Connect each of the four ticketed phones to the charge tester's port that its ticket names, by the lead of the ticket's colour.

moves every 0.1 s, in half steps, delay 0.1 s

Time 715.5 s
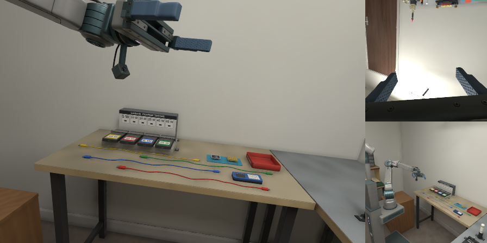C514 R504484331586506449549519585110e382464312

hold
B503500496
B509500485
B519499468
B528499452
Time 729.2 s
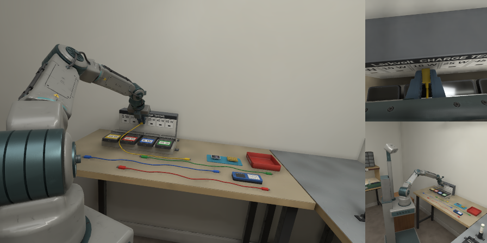C514 R448575514506580559600499490015e409503404

R500500500
R500500498
hold
hold
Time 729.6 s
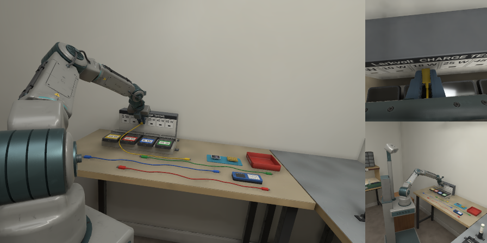C514 R448575514506579561600500490015e409501403

R502498496
hold
hold
R500498498
hold
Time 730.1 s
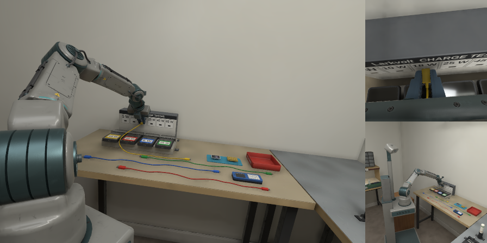C514 R448575514506579561600500490015e409501403

hold
hold
R500498498500500500510
hold
hold
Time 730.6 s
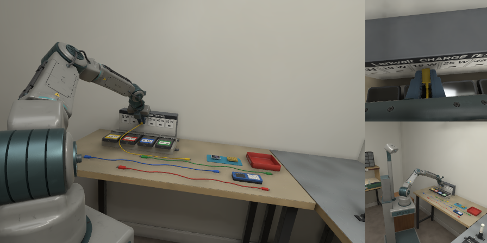C514 R448575514506579561599500490025e409501403

hold
R500500498
R501494486500506500500
R500486470500514500500
R505478454500524500500
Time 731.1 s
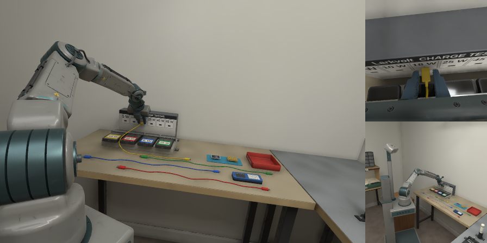C514 R449575512508579561599500487025e407499401

R514478443500534500500
R532488440502538500500
R550500444502538500496e461508483
R565510450500538500500e470520494
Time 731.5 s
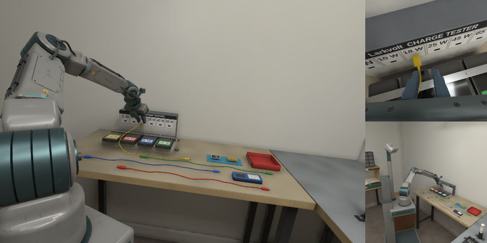C514 R453571501522578558593500464024e398497394

R569516453500538498500
R569516453500538498500
R571516451500538498500
R571516451500538500500e485538511
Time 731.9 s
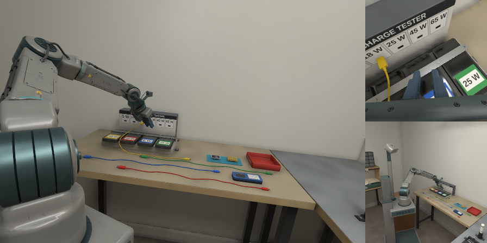C514 R467574491537578550580500440021e394502395

R571518449500538500500
R569516449500538498500
R569516449500538498500
R569516451500538498500
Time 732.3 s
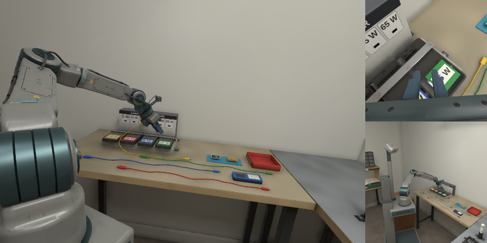C514 R482577480550577539561500421021e392510398

R569516449500538498500e505548522
R567518449500538498500e508552524
R563522450500538500500e512552523
R563528452500538500500e518554525
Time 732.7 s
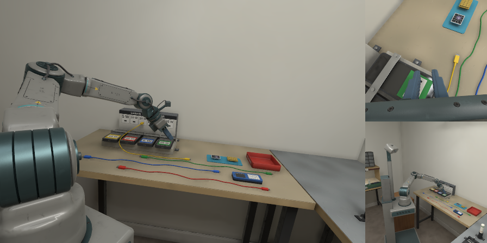C514 R496581470560577523537500407021e394520403

R559534454500538498500
R551536460500534498500
R540536467500528498500
R530528476500522500500
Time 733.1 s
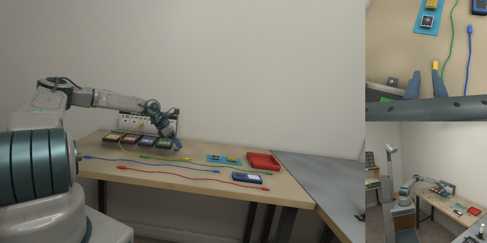C514 R507588461564576508512500401021e399531408

R523522482500516500500
R513512489500510500500
hold
hold
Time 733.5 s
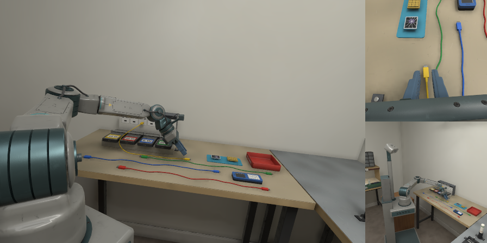C514 R512592458565576501501500400021e401534409

R500500500
R502502500
R508514503
R516530505500498500500
R516534505
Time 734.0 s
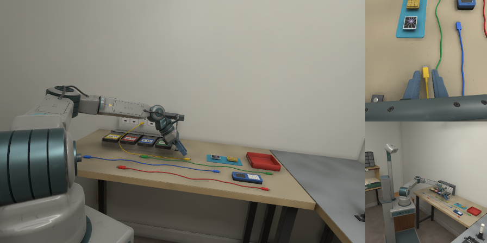C514 R512594458565576501502500400021e403535410

R510526503e506520504
R504514502
hold
hold
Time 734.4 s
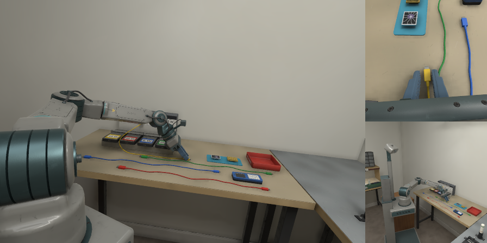C514 R514598459565576501502500400021e404538411

R500500498500500500479
hold
hold
hold
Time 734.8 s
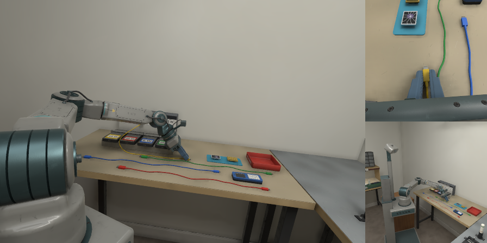C514 R514598459565576501502500400011e404538411

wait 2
R494480500500494500500
R484458503500484500500
R468436502502474500500
R452432501500468500500
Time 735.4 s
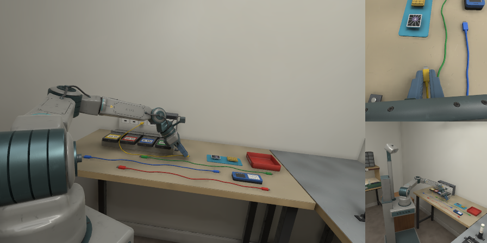C514 R511591459564576509513500401011e401529408

R430444501500464500500e445420454
R414466500500462500500
R402486499500462498500
R396496497500462500500
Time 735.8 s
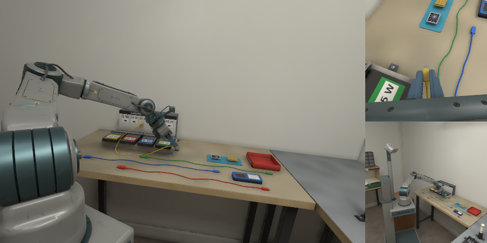C514 R494583459560576526539500408011e389513397

R392500497500460500500e463424432
R393500495500460500500e475422434
R393500495498462500500
R391500495498462500500
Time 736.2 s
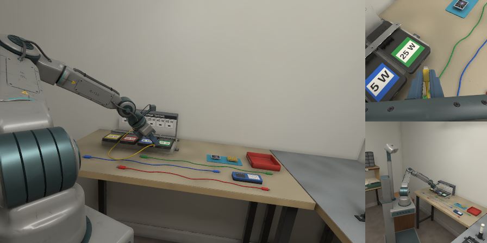C514 R472583458551576541563500423011e383497384

R392500497500460500500e518416441
R391500495500460502500e508438445
R391500495500460502500
R389500495500460500500
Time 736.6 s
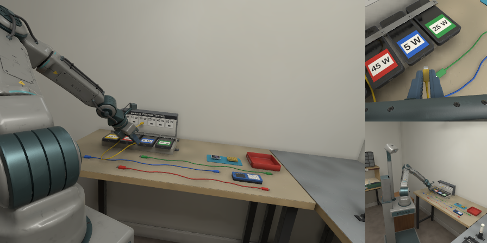C514 R449583457536576554582501443011e383485372

R390502497500460498500
R392506499500460500500
R396516505500460500500
R403524513500462500500
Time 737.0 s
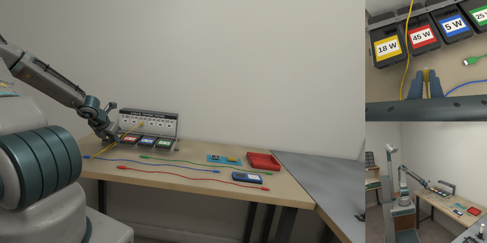C514 R426584457520576562595500469011e371491362

R430528525500468500500
R460526533500474502500
R484520531500482502500
R496512522500490500500
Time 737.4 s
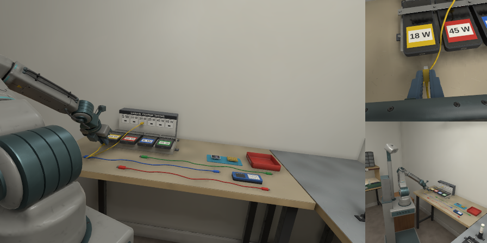C514 R416590462507576564599500488011e367499364

R501506512
hold
hold
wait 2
R503494508
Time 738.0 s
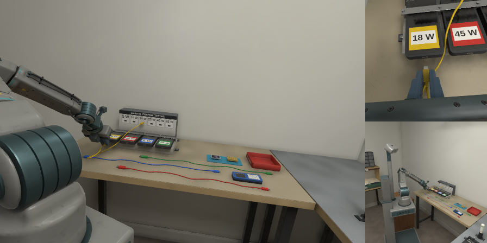C514 R416591464507576564599500490011e367501366

R503490514
R501492516
R501496512
hold
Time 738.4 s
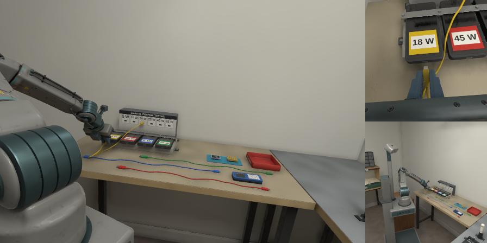C514 R416589466507576564599500490011e368500367

R500500502
hold
R500500500
hold
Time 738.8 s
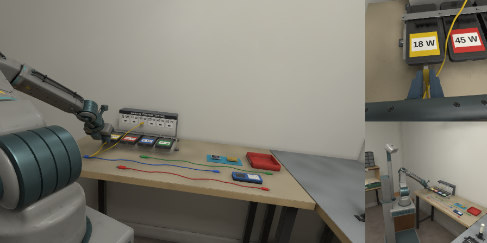C514 R416589467507576564599500490011e368500367

R500500502
R500502506
R501502508
R501500510
R501500512
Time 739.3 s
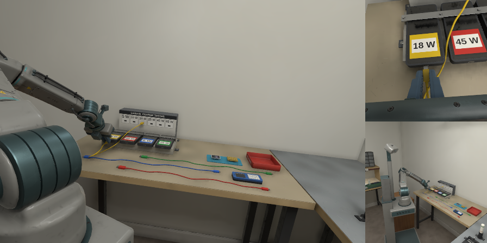C514 R416589468507576564599500490011e369500368

R501500514
R501500514
R501500518
R501500520
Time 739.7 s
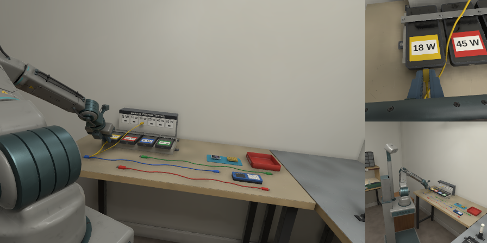C514 R416589470507577564599500490011e370500370

R501500520
hold
hold
R499500508
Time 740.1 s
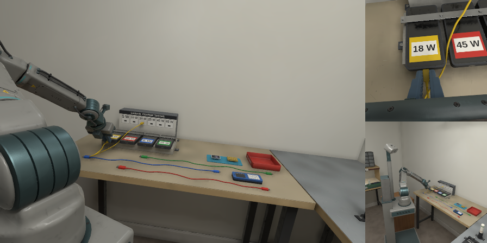C514 R416589470507578563599500490011e371499371

R498500498
R498500496
hold
hold
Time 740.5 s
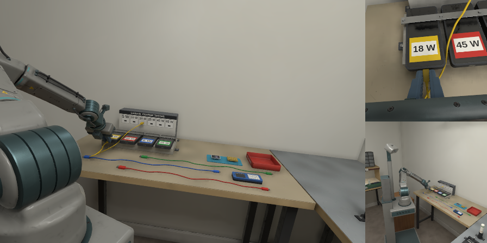C514 R416589470507576565599500490011e369500370

R500498498500500500510
hold
hold
hold
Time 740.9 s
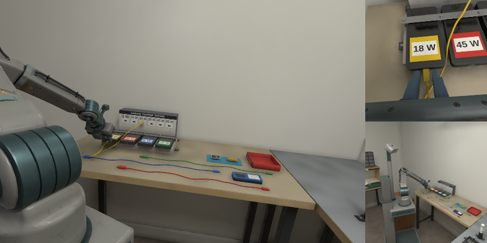C514 R416589470507576565599500490021e369500369

R500496496500496500500
R497486488500488500500
R497474478500478500500
R498464472500470500500
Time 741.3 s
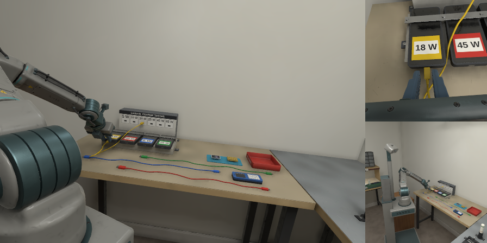C514 R415586467501576565600500498021e369498368

R506466474500464502500
R521474479500462502500
R535486486500462500504
R543494491500462500500
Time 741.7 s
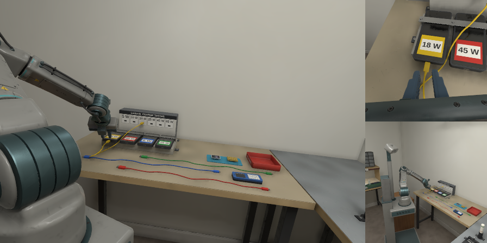C514 R419581463484576563597500524025e375494371

R550500493500462500500
R554500492500464500500
R554500492500464500500
R554500492500462500500e560510562
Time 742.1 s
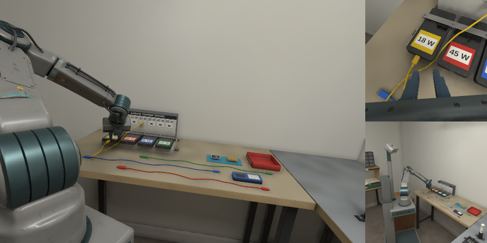C514 R430581461468576556587500549025e386493383

R554502492500462500500e562514560
R553502490500464500500e564514556
R553500490500464500500e566514552
R553500490500462500500e567516548
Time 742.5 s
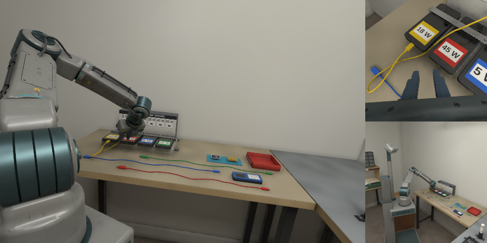C514 R441581459454576546571500571025e399496395

R553502490500462500500e569520545
R553504490500464500500e567524542
R551508490500464500500e565528540
R549516489500462500500
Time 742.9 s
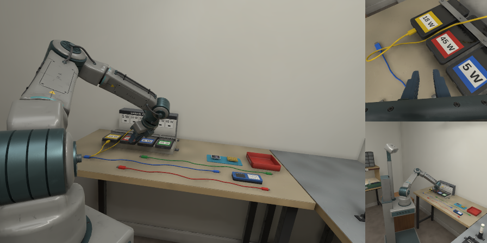C514 R452582457444576531549500587025e413501404

R549520489500462500500
R547526489500464500500e574518525
R543526491500466500500e573508517
R536526492502470500500e567504511
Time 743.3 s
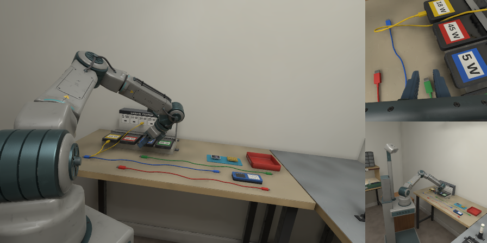C514 R462587455437576515524501597025e428505410

R528524492502476500500e551508509
R520518495500482500500
R514510497500490500500
R506504500500496500500
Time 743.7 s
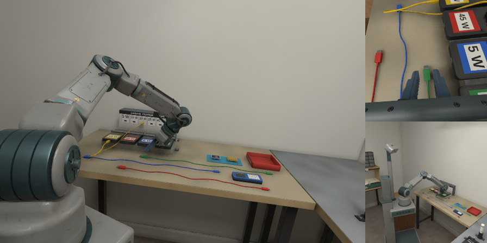C514 R467591454435576507511500599025e436508411

hold
hold
R492520501500500498500
R484538501
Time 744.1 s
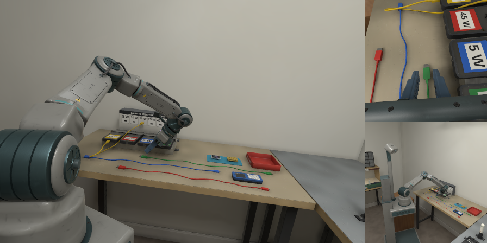C514 R466592454436576506510500599025e436508412

R484540501
R490528503
R496514500
hold
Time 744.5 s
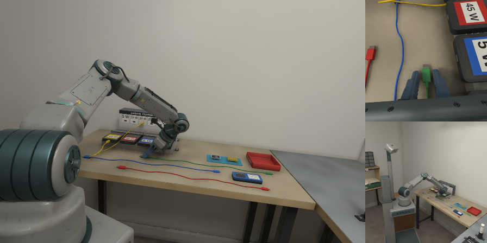C514 R464599454436576506510500600025e435511413

hold
R500500500500500500475
hold
hold
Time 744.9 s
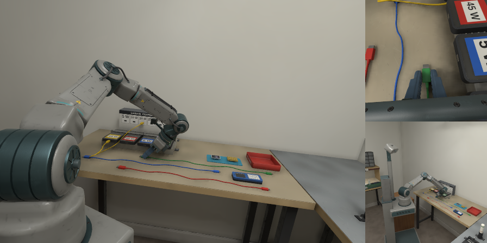C514 R464599454436576506510500599015e435511413

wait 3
R500486504500508500500e492492497
R501472510500518500500e487482493
R499454514500528500500e483464485
R499444516500534500500e481454479
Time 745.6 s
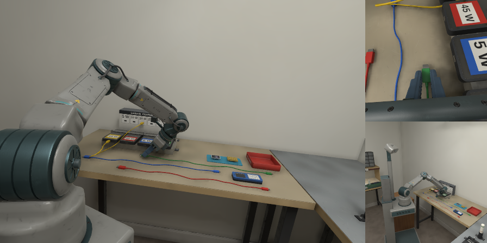C514 R464595455437576512518500598015e433507411

R499438516500536500500e476450476
R499440516500536500500e474452474
R499442520500538500500e474454472
R499446522500538500500e474458472
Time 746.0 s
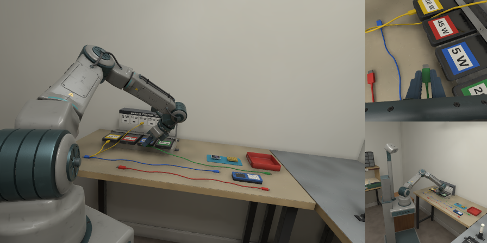C514 R464583459442577528543500590015e427497406

R498454528500536502500e472468476
R498464534500538502500
R497476540500538500500
R495482544500538500500
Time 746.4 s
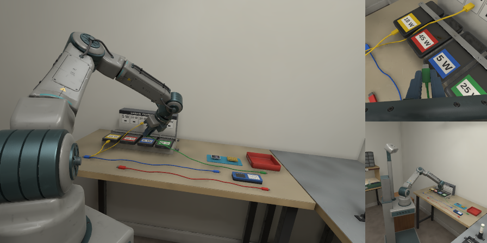C514 R463574465451576543566500575015e422491401

R493492551500536500500
R494498555500538500500e466508496
R494500557500538500500e462514499
R494502557500538498500e464516498
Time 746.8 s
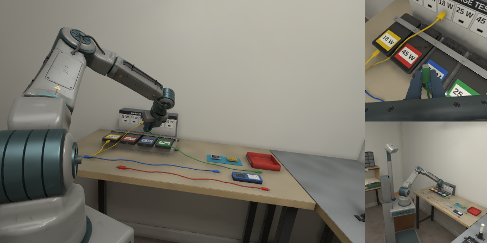C514 R462572476465576554584501554015e415492400

R494502559500538500500e466518498
R494502557500538500500
R494502557500538500500
R496504554500536500500
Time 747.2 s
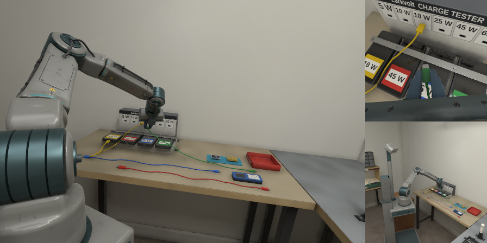C514 R460573488481577561596500529015e408496400

R496506556500536500500
R498508556500536500500
R500508552502534498500e479540511
R503510546502528500500e483540511
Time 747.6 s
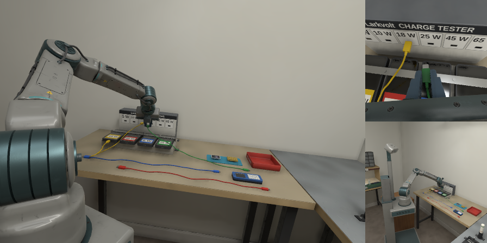C514 R460574500497577564600500504015e404503401

R504510534500520500500
R505506522500512500500
R503502510500506500500
R500502504
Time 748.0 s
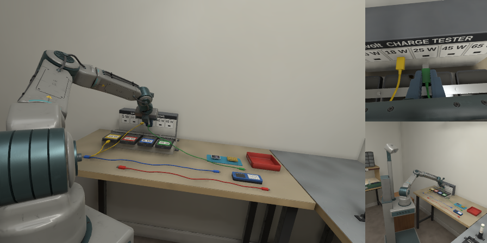C514 R460576507506576564600500491015e403508403

hold
hold
R502498504
R503496508
